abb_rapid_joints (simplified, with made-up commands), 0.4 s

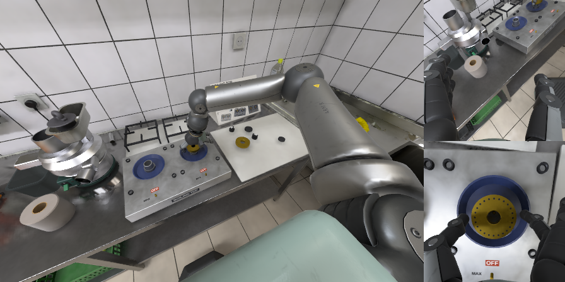R joints 102 33 -109 103 -66 -12 -120, 605 -142 953, 36 3 -93, 15 -99 2, 82, tips 0 -51 145, 23 97 134, 0 49 147, -23 96 135. L joints 104 143 -75 129 -64 45 134, 279 478 1159, 73 -46 -51, -65 -70 -30, 126, tips 0 76 145, 23 -74 147, 0 -74 147, -23 -74 147. Torso joints 743. Base. Head -24 45. Camera 127 -31 1472, 65 -28 -71, -40 -92 0
T_ROB_R: MoveAbsJ [102.0,33.1,-109.0,103.4,-66.2,-12.4,-119.6], v10, fine, tool0;
T_ROB_R: g_MoveTo 81.9;
T_ROB_R: Set_thumb [0.0,-50.8,144.7];
T_ROB_R: Set_index [23.0,97.4,133.6];
T_ROB_R: Set_middle [0.0,48.8,146.8];
T_ROB_R: Set_ring [-23.0,95.5,134.9];
T_ROB_L: MoveAbsJ [104.1,143.2,-74.6,128.7,-64.3,44.7,134.3], v10, fine, tool0;
T_ROB_L: g_MoveTo 126.1;
T_ROB_L: Set_thumb [0.0,75.7,144.9];
T_ROB_L: Set_index [23.0,-74.1,146.5];
T_ROB_L: Set_middle [0.0,-74.1,146.5];
T_ROB_L: Set_ring [-23.0,-74.1,146.5];
Set_torso [743.1];
Set_base [0.0,0.0,0.0];
Set_head [-23.7,45.1];

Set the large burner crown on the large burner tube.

T_ROB_R: MoveAbsJ [106.6,33.9,-108.3,104.6,-69.0,-8.5,-117.7], v100, fine, tool0;
T_ROB_R: g_MoveTo 101.8;
T_ROB_R: Set_thumb [0.0,-61.0,144.8];
T_ROB_R: Set_index [23.0,102.4,129.6];
T_ROB_R: Set_middle [0.0,59.5,146.9];
T_ROB_R: Set_ring [-23.0,102.7,129.3];
T_ROB_L: MoveAbsJ [104.1,143.2,-74.4,128.7,-64.4,44.7,134.4], v10, fine, tool0;
